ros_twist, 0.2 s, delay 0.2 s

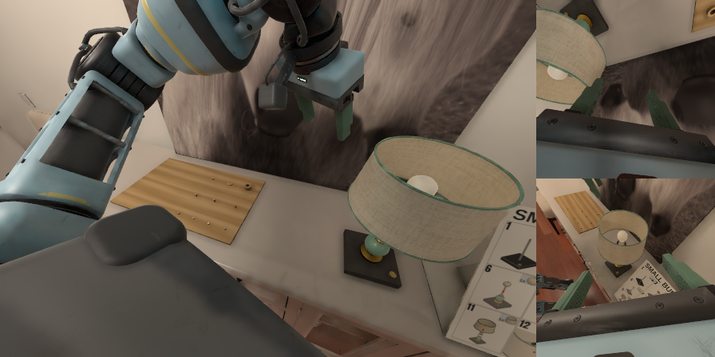R 407 -277 467, 36 75 -56, 93 -22 31, 110. L 461 146 369, 49 -12 -86, 32 95 5, 69. Base. Head 35 41. Camera 149 49 505, 62 44 -65, 58 -82 0

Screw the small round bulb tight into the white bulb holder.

right_twist: {linear: {x: 0.000, y: 0.000, z: 0.000}, angular: {x: 0.00, y: 0.00, z: 0.00}}
right_gripper: {position: 0.110}
left_twist: {linear: {x: -0.011, y: 0.055, z: 0.001}, angular: {x: -0.02, y: -0.04, z: 0.10}}
left_gripper: {position: 0.069}
cmd_vel: {linear: {x: 0.000, y: 0.000}, angular: {z: 0.00}}
head: {pan: 0.00, tilt: 0.00}
